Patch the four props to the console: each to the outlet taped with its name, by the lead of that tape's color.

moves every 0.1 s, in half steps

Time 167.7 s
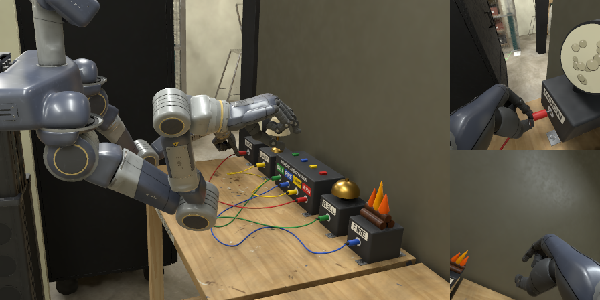C518 R532564478570569516568428515015t515526624i515568625m507543574r490540566l478539559e487613500 L512651697546587518537500407000t517464625i523448626m507456568r490460561l479461555e434630624

L534496499
L539496500i497515494m500500497r500499497l500499498
L534500504
L525498499
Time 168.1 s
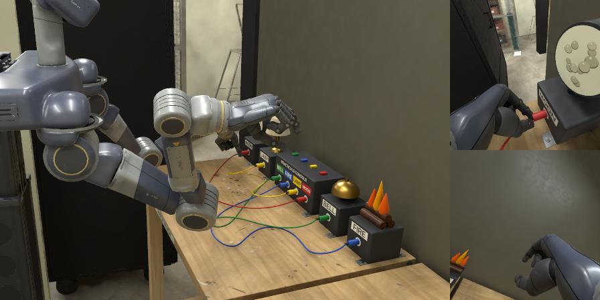C518 R533564478570569515568428515015t515526624i515568625m507543574r490540566l478539559e487613500 L514651698545587518537500407000t516465626i523450626m507456564r490459558l479460552e436628625

L529496497t500478493m500499498r500499499l500499499
hold
Lt500476492i496515493l500499499
L528498495r499499499
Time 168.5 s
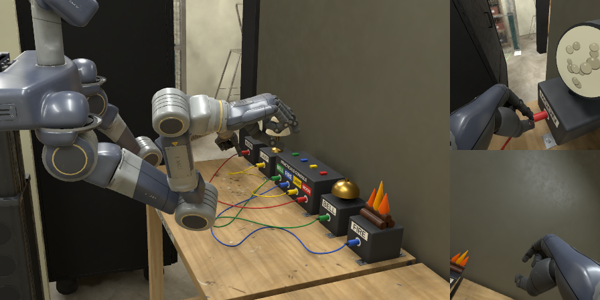C518 R532564478570569515568428515015t515526624i515568625m507543574r490540566l478539559e487613500 L514650698545587518537500407000t516466626i522451625m507455562r490458557l478459551e437628625

L519498494
L505502496
L495504498
L488502498
